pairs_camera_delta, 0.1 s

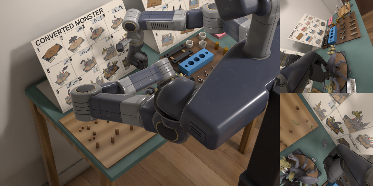R 27 -87 1817, 62 72 32, -58 14 80, 0, tips 21 44 80, 18 47 124, 6 44 75, -10 40 66, -22 39 60. L 83 -26 1737, -17 61 77, -25 73 -63, 2, tips 16 -35 124, 16 -59 125, 7 -45 63, -10 -42 56, -22 -42 51. Base. Camera 1345, 1 -68 -73

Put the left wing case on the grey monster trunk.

R: position x=+0 y=+0 z=+0 rotation rx=+0.1 ry=+0.0 rz=+0.0 thumb thumb_x=+0 thumb_y=+0 thumb_z=+0 index index_x=+0 index_y=+0 index_z=+0 middle middle_x=+0 middle_y=-1 middle_z=+0 ring ring_x=+0 ring_y=+0 ring_z=+1 little little_x=+0 little_y=+0 little_z=+1 | L: position x=-1 y=+2 z=+2 rotation rx=+0.0 ry=+0.4 rz=+0.4 grip=-2 thumb thumb_x=+1 thumb_y=-10 thumb_z=-3 index index_x=+1 index_y=+9 index_z=-3 middle middle_x=+0 middle_y=+0 middle_z=+0 ring ring_x=+0 ring_y=+0 ring_z=+0 little little_x=+1 little_y=+0 little_z=+0
